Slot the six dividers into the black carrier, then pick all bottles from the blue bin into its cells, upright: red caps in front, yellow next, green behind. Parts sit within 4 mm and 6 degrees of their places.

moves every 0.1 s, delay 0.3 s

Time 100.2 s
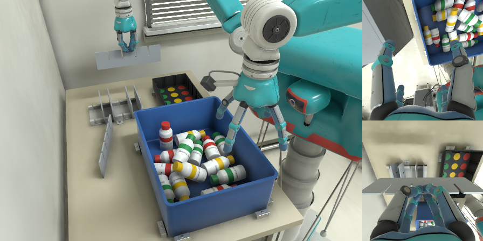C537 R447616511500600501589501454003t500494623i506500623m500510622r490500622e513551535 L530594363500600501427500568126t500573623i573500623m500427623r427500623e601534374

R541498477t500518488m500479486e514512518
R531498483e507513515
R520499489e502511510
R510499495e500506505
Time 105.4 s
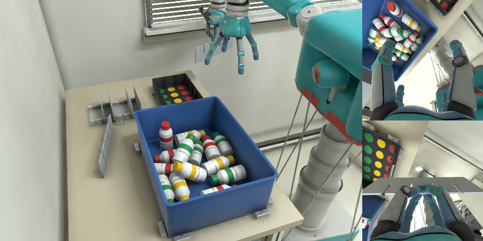C537 R530623547500600500600500504003t500494622i506500623m500510622r490500622e584581597 L533594443501600501481500598126t500573623i573500623m500427623r427500623e597534410

R465506464500467500500i476499481r522499485e465505464
R464506463500466501500i476499481r522499485e467506461
R465508464500466501500i476499482r522499486e470508459
R467512466500468501500e476508462
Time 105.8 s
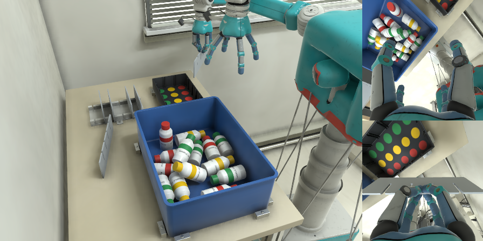C537 R514627531501600500585499552003t500494622i506500622m500510622r490500622e565590584 L533594443501600501481500598126t500573623i573500623m500427623r427500623e597534410

R476519476499477501500
R487526487500487501500
R496521495500495501500
R501514499i476499481r522499485
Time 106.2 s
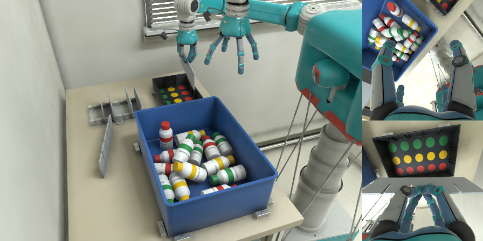C537 R499632516501600500552500586003t500494622i506500622m500510622r490500622e551592567 L533595443501600501481500598126t500573623i573500623m500427623r427500623e597534410

R501505500i476499482m499480488r522499486
R500501500i476499482m499480488r522499486
Ri476499482m499480488r522499486
Ri476499481m499480487r522499485
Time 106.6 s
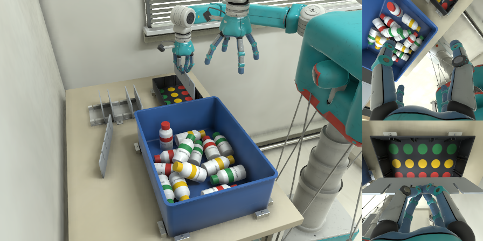C537 R497641514500600500545500589003t500494622i506500622m500510622r490500622e549597563 L533594443501600501481499598126t500573623i573500623m500427623r427500623e597534410

Ri476499481m499480487r522499485
Ri476499481m499480487r522499485
R501499501i476499482r522499486
R501502501i476499482r522499486
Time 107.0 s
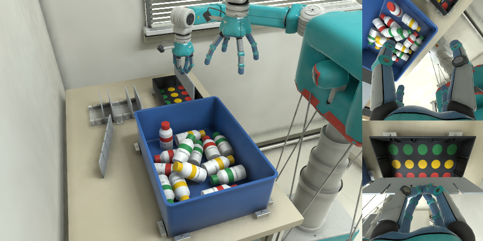C537 R497641514500600500545500589003t500494622i506500622m500510622r490500622e549597563 L533594443501600501481500598126t500573623i573500623m500427623r427500623e597535410

R501505500501500499500i476499482r522499486
R501507499t500519487i476499482r522499486
R501507499501500499500i476499482r522499486
R501506500i476499482r522499486
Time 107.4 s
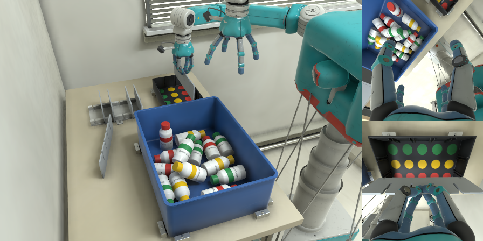C537 R497642514500600500545500589003t500494622i506500622m500510622r490500622e549597563 L533594443501600501481500598126t500573623i573500623m500427623r427500623e597535410

R501505500i476499482r522499486
R501503500i476499481m499480487r522499485
Ri476499481m499480487r522499485
R501499500i476499481m499480487r522499485
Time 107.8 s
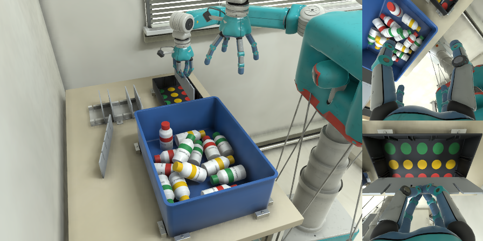C537 R497645514502600502545498589003t500494622i506500622m500510622r490500622e549599562 L533594443501600501481500598126t500573623i573500623m500427623r427500623e597535410

Ri476499482m499480488r522499486
Ri476499482m499480488r522499486
Ri476499482m499480488r522499486
R501499500i476499481m499480487r522499485
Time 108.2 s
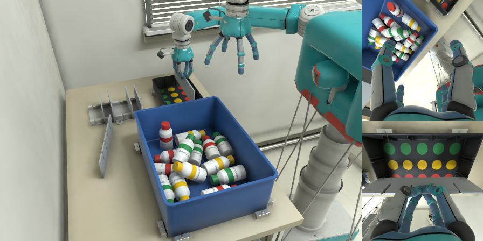C537 R497646514502600502545498589003t500494622i506500622m500510622r490500622e549600562 L533594443501600501481500598126t500573623i573500623m500427623r427500623e597535410

R501506500i476499481m499480487r522499485
R501513500i476499481m499480487r522499485
R501518501i476499481m499480487r522499485
R500518500i476499481m499480487r522499485
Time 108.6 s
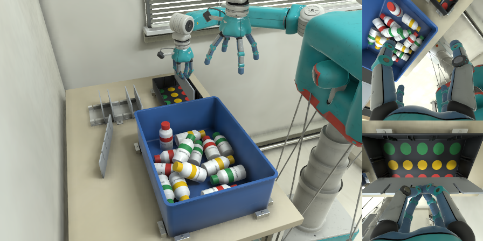C537 R497647514502600501545498589003t500494622i506500622m500510622r490500622e549600562 L533594443501600501481500598126t500573623i573500623m500427623r427500623e597535410

R501516500i476499481m499480487r522499485
R501514500i476499482r522499486
R501507500i476499482m499480488r522499486
Ri476499482m499480488r522499485
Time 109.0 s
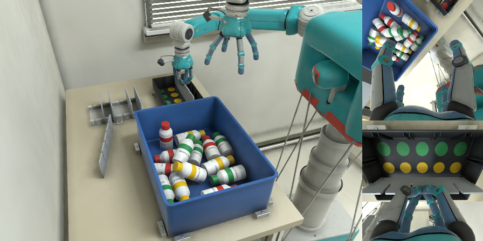C537 R497655514502600502545498589003t500494622i506500622m500510622r490500622e549603562 L533594443501600501481500598126t500573623i573500623m500427623r427500623e597535410

Ri476499482m499480488r522499485
Ri476499482m499480487r522499485
R501499501t500514490i481499487m499484491r517499489
Rt500505497i493500496m500494497r506500497
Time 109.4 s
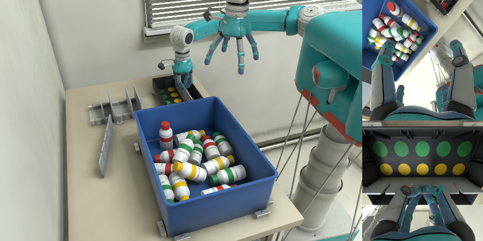C537 R497658514502600502545498589003t500494622i506500622m500510622r490500622e549605562 L533594443501600501481500598126t500573623i573500623m500427623r427500623e597535410

R501498500t500499500i501500500m500501500r499500500
Rt500498500i502500500m500502500r498500500
Rt500497500i503500500m500503500r497500500
Rt500496500i504500500m500504500r496500500
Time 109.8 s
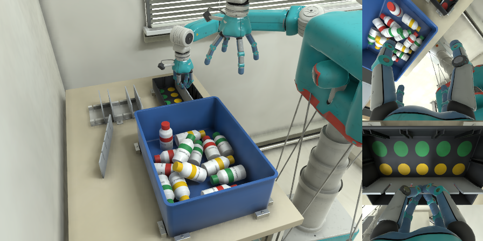C537 R497658514502600502545498589004t500493623i507500623m500511623r489500623e549605562 L533594443501600501481500598126t500573623i573500623m500427623r427500623e597535410

Rt500486500i514500500m500513500r487500500
Rt500481500i519500500m500518500r482500500
Rt500485500i516500500m500513500r488500500
Ri509500500m500506500r494500500
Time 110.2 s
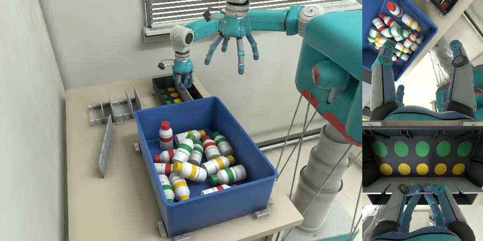C537 R497658514502600502545498589012t500489623i511500623m500514623r485500623e549605562 L533594443501600501481500598126t500573623i573500623m500427623r427500623e597535410

Rt500498500
hold
hold
R501498500
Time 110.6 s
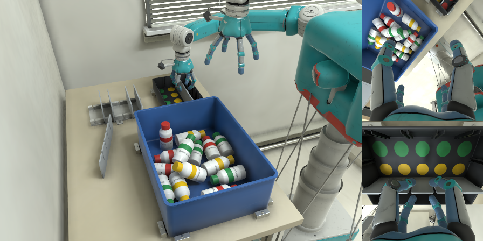C537 R497658514502600502545498589042t500472623i527500623m500528623r472500623e549605562 L533594443501600501481500598126t500573623i573500623m500427623r427500623e597535410

R501495500
R501485501
R502474501
R509462500
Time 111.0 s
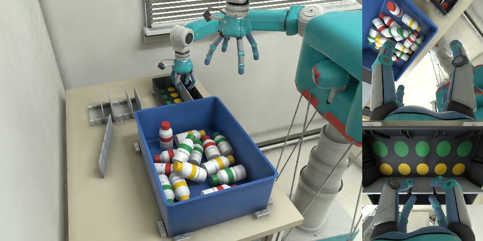C537 R497658514502600502545498589042t500472623i527500623m500528623r472500623e549605562 L533594443501600501481500598126t500573623i573500623m500427623r427500623e597535410

R518455499
R534458499
R548467499
R554470499e515480524
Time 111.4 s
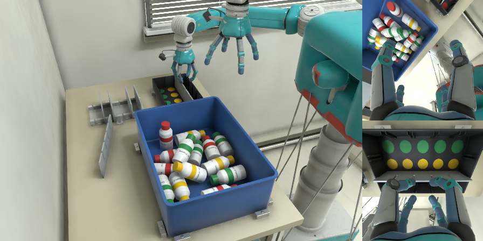C537 R499646514502600501545498589042t500472623i527500623m500528623r472500623e550601563 L533594443501600501481500598126t500573623i573500623m500427623r427500623e597535410

R554471499e516476521
R553472498
R549475499
R537481499501500499500
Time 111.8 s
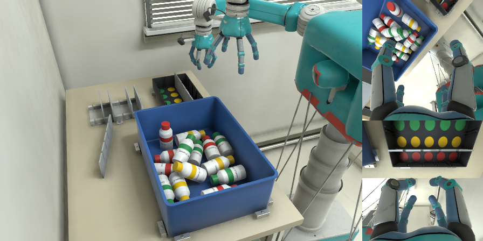C537 R519631513501600501545498589042t500472623i527500623m500528623r472500623e555592572 L533594443501600501481500598126t500573623i573500623m500427623r427500623e597534410

R524487500
R512493499
R505496500
hold
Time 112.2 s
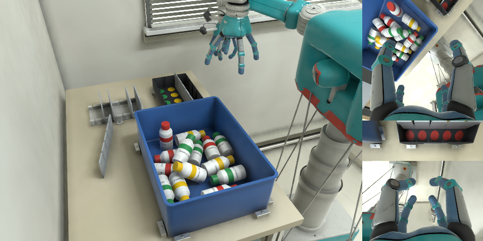C537 R537622512501600502545497589042t500472623i527500623m500528623r472500623e560585578 L533594443501600501481500598126t500573623i573500623m500427623r427500623e597534410

hold
B500500499
B503500490
B508500474
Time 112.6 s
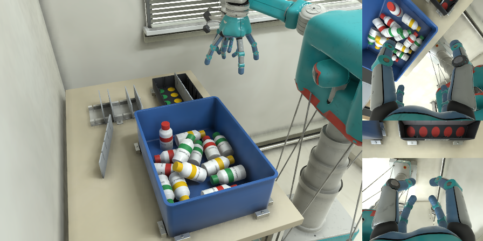C537 R539621512502600502545497589042t500472623i527500623m500528623r472500623e560584578 L533594443501600501481500598126t500573623i573500623m500427623r427500623e597534410

L500499501 B513499455
R500500502 B517498443
B520496440
B520494444
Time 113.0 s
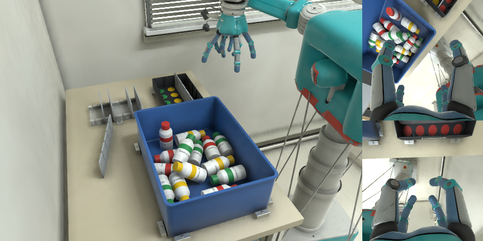C537 R539621516502600502549497587042t500472623i527500623m500528623r472500623e562584580 L530594447501600501485499599126t500573623i573500623m500427623r427500623e594534411

B518492458
B513490477
B508488493
R501498498 L502498498 B505487499
